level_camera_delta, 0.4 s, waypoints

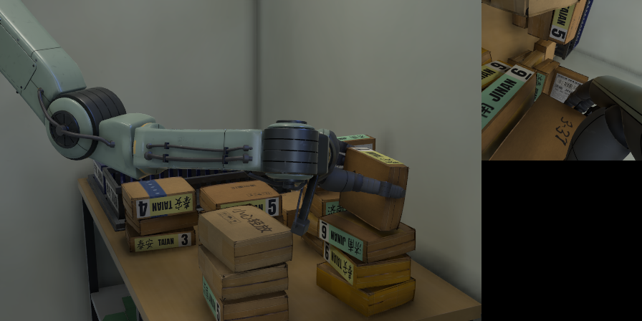R 202 321 1010, 86 34 38, -42 3 91, 115, tips 21 -24 141, 27 129 145, 5 126 149, -16 126 145. Base. Camera 521, 0 27 96, 100 1 0

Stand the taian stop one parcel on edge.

R499505499500500500500t500500499i500501500m500501500r500501500 B500500500
